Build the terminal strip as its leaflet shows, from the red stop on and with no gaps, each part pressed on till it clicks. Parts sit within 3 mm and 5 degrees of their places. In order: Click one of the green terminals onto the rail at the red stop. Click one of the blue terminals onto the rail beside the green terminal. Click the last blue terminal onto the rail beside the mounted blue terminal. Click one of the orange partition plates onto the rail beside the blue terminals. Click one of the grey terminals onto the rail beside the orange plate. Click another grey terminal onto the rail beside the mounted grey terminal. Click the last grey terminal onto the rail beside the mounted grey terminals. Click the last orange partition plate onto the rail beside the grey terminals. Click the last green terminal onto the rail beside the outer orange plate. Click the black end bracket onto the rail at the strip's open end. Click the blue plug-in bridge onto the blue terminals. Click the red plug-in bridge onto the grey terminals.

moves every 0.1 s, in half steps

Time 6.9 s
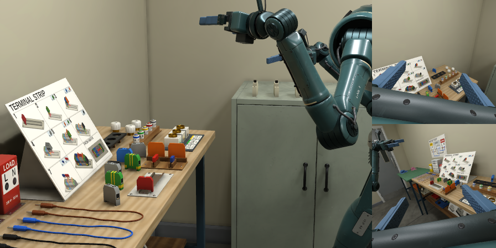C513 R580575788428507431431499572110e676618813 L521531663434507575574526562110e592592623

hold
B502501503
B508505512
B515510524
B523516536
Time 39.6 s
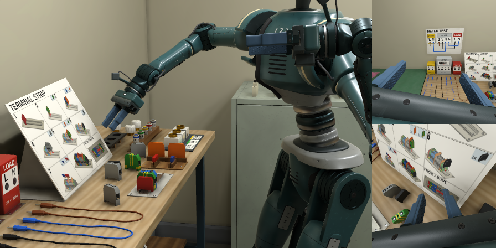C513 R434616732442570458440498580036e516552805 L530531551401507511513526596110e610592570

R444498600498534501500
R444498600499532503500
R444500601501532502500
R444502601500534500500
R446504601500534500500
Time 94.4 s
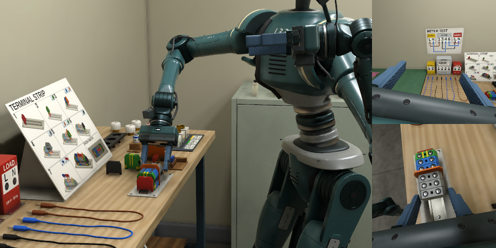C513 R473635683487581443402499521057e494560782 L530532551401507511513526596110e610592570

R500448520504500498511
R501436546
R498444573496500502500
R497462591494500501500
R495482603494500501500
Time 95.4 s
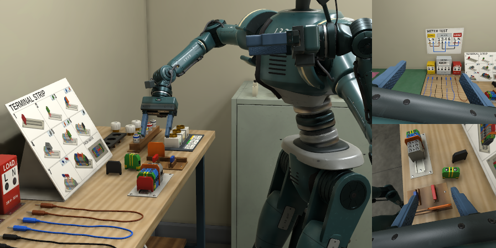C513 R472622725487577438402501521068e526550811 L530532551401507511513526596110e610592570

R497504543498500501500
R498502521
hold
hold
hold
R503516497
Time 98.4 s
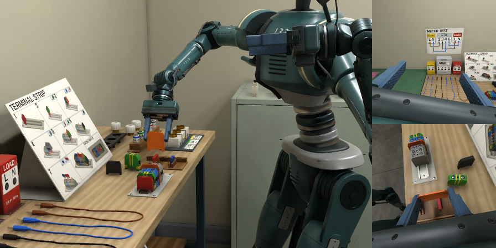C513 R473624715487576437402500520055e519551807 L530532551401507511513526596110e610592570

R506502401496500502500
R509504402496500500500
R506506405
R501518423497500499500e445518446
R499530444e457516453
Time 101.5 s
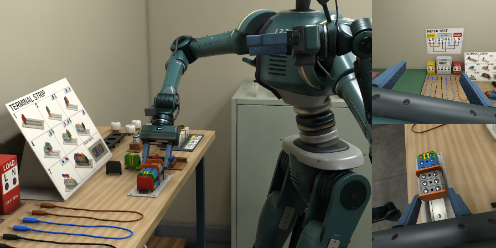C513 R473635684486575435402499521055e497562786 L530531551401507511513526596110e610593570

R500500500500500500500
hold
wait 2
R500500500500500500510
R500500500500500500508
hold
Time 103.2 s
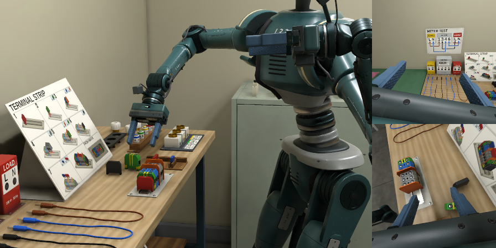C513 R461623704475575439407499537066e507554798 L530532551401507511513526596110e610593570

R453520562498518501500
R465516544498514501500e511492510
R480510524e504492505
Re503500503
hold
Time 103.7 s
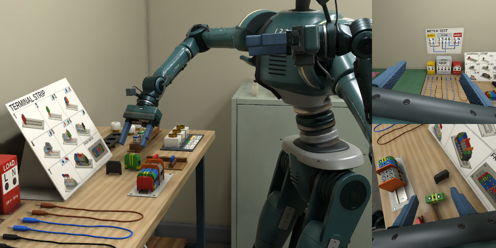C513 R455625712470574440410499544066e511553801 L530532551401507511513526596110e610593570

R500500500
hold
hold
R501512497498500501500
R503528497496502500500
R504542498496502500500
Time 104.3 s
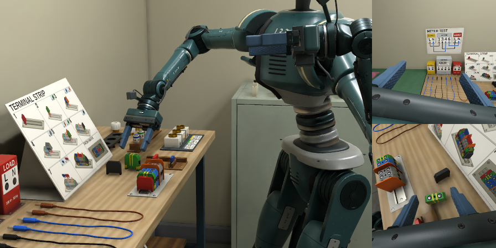C513 R455629712469573439411500545066e510554801 L530532551401507511513526596110e610593570

R502546499
R502542499
R500534500
R500522500
hold
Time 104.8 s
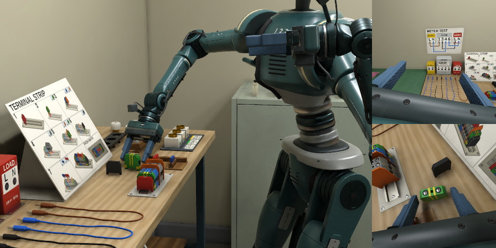C513 R455638712469573439411500545066e508558798 L530532551401507511513526596110e610593570

hold
R500498500500500500460
R500500500500500500460
R500500500500500500460
R500500500500500500460
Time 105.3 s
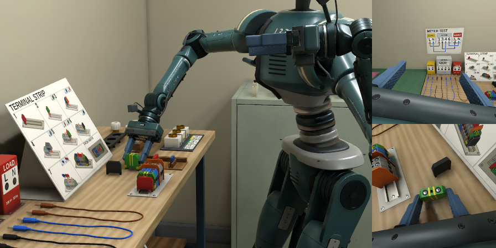C513 R455638712469573439411500545049e508558798 L530532551401507511513526596110e610593570

R500500500500500500490
R500500500500500500490
R500500500500500500490
hold
R500498500
R500480500
R501454497
R519442478500492500500
R545446454500484500500e499482503
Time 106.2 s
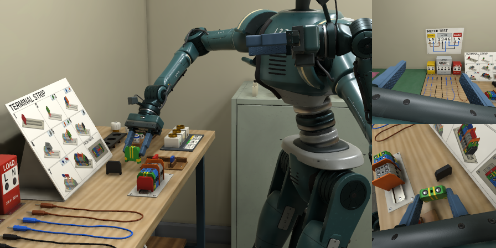C513 R456632711469573439411500545049e510556800 L530532551401507511513526596110e610593570

R565464434500476500500e483490486
R573486424500472500500
R566510427499474498500
R551528438499480498500
R529538457498488501500
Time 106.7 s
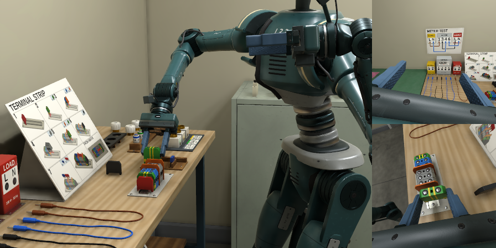C513 R473629692485573433403500523049e503557794 L530532551401507511513526596110e610593570

R511540475
R501528488
R500512496
hold
hold
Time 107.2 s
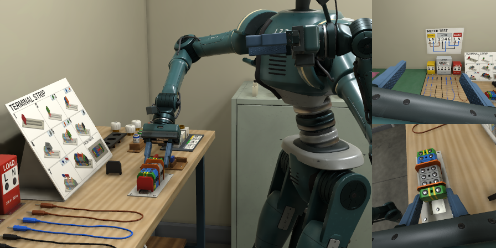C513 R474635688485572433402500521049e500561790 L530532551401507511513526596110e610593570

hold
R500502500502498499500
R501504497
R501506497
R500510500
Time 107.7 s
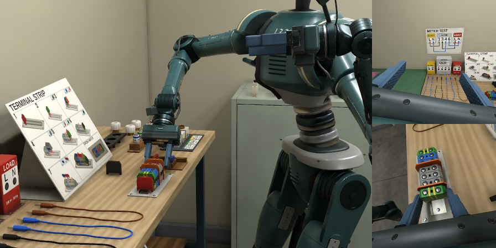C513 R474636688486573433402500520049e500561790 L530532551401507511513526596110e610593570

R500512500
R500512500
R501512502502500499500
R501514502
R501518502504500498500
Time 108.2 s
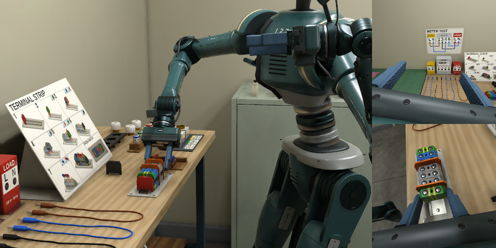C513 R474637687486572432402499520049e500562789 L531531551401507511513526596110e610592570

R501524502
R501526502505500498500
R501532502
R501536502e492510486
R501542502507500497500
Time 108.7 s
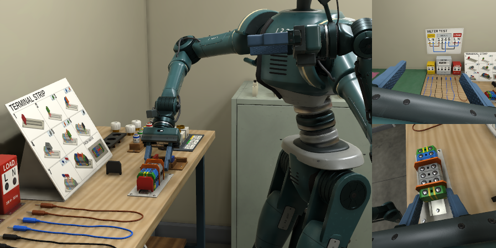C513 R474637687486572432402500520049e499562789 L531531551401507511513526596110e610593570

R497502499500500500500
hold
hold
hold
hold
hold
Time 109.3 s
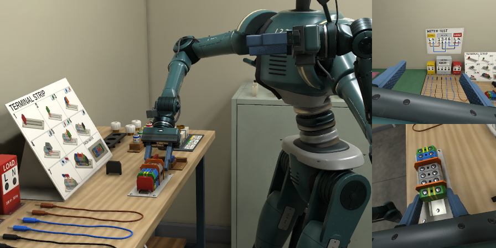C513 R474637687486572432402500520049e500562789 L530531551401507511513526596110e610593570

R500500500
hold
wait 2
R500500500500500500510
R500500500500500500508
hold
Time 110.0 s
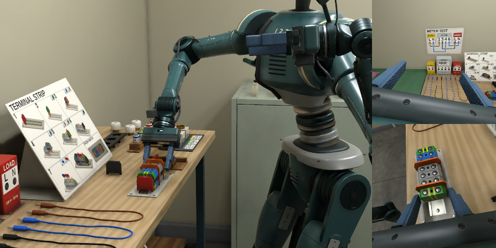C513 R474637687486572432402500520057e500562789 L530532551401507511513526596110e610592570

hold
hold
R499482503
R497458508502500499505
R475442518504500498500
R449440527504498500500
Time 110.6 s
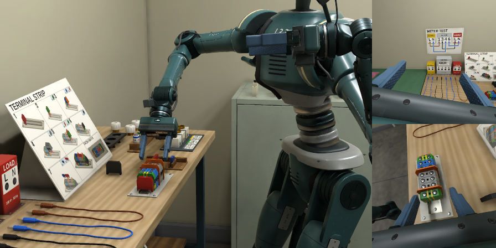C513 R471628690486573433402500520062e501558791 L530532551401507511513526596110e610593570

R421460535506496499500
R407486537508494499500
R402504535508494499500
R405514533506496499500
R423518528504496498500
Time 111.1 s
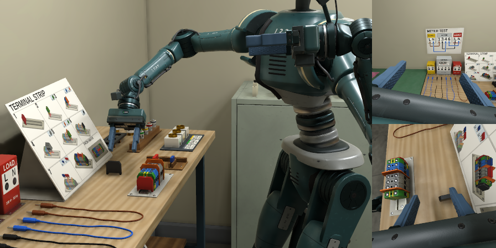C513 R447626700490577437401500516062e498556789 L530532551401507511513526596110e610593570

R444516521504498498500
R468510512
R489502505503500501500
hold
hold
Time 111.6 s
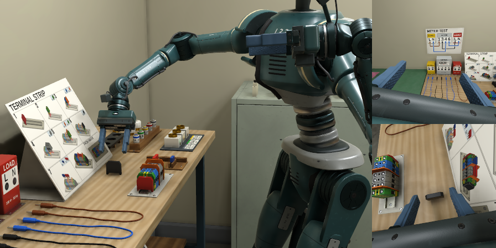C513 R441628702492578438401501514062e496558786 L530532551401507511513526596110e610593570

R502516499499500503500
R504532498
R505542498
R504542498
R502540499
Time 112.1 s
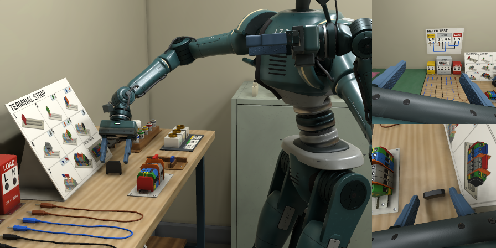C513 R442637701491578438401500514062e496562784 L530532551401507511513526596110e610593570

R500532500
R498518501
hold
hold
R502500499500500500460
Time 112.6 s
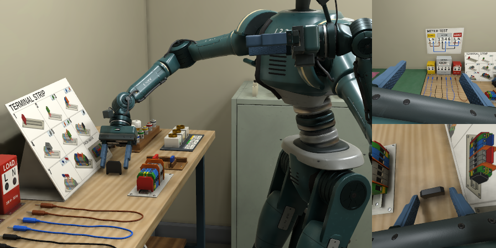C513 R442640701491578438401500514062e495564783 L530532551401507511513526596110e610593570

R502500499500500500460
R500500500500500500460
R500500500500500500460
R500500500500500500490
R500500500500500500490
R500500500500500500490
hold
R500496500
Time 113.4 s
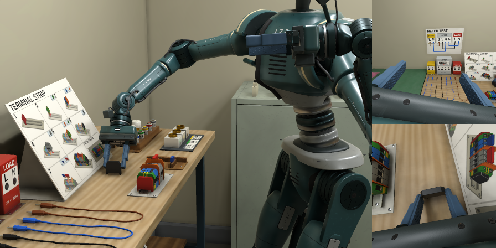C513 R442640701491578438401500514045e495564783 L530532551401507511513526596110e610593570

R500478500
R504456500
R528444494
R556448488500502500500e516458532
R579466485500504500500e518462531
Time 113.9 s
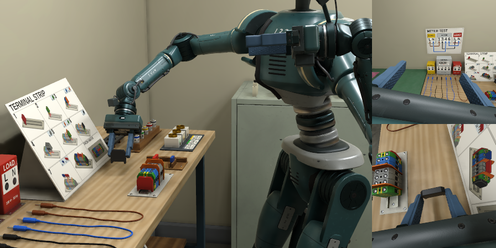C513 R448629700490578438401499515045e498557788 L530532551401507511513526596110e610593570

R592488481499504498500
R598500480499506498500
R596502479
R578516478497504499500
R555530480
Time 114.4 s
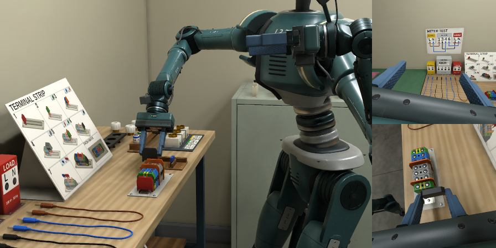C513 R471629695487578439402499520045e502554793 L530532551401507511513526596110e610593570

R528540483
R509538485
R500524491
R499508498
hold
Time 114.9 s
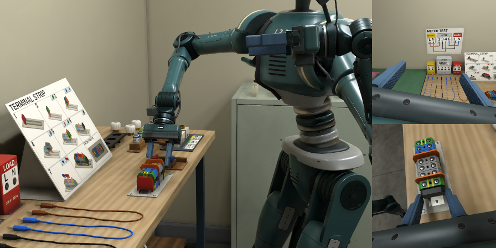C513 R475637692487578438402500520045e500559790 L530532551401507511513526596110e610593570

hold
R499502498502502499500
R498504496504502500500
R498506496
R500508500
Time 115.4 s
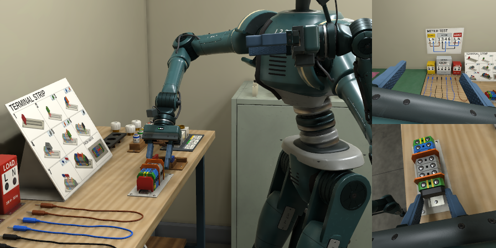C513 R475638691486579440402499521045e499559789 L530532551401507511513526596110e610593570

R500510500
R500512500
R499514503
R499514503502502499500
R499518503504502498500e493502490
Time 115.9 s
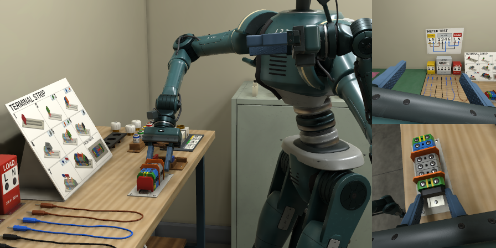C513 R475639691486578439402499521045e499560789 L531531551401507511513526596110e610593570

R499522503
R499526503506500499500
R499532503
R499536503508502499500
R499542503
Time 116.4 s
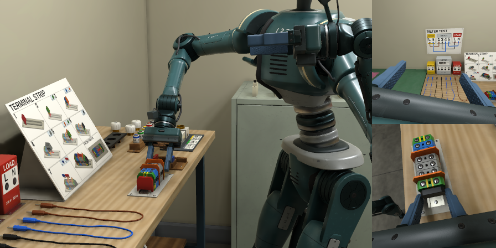C513 R475639691485578439402498521045e499560789 L531531551401507511513526596110e610593570

R497502499500500500500
hold
hold
hold
hold
hold
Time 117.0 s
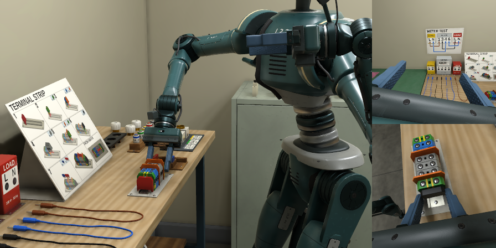C513 R475639691485578439402498521045e499561789 L530531551401507511513526596110e610593570

R500500500
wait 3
R500500500500500500510
R500500500500500500508
hold
hold
R500498500
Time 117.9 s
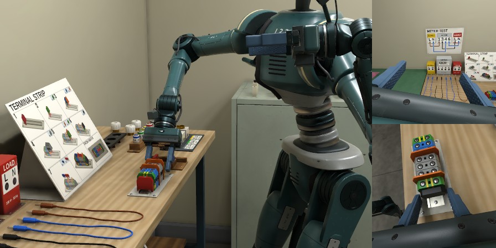C513 R475639691485577439402498521053e499561789 L530532551401507511513526596110e610593570

R499482503
R499462507501500497473
R504444520499500498500
R511438535
R523454556498498501500
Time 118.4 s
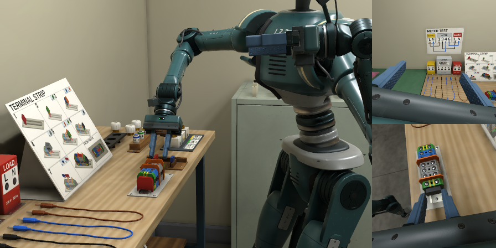C513 R476629695486577438402499521026e504555795 L530532551401507511513526596110e610593570

R529476570496498500500
R532498576493500499500
R527510571
R522516554497500499500
R516514537
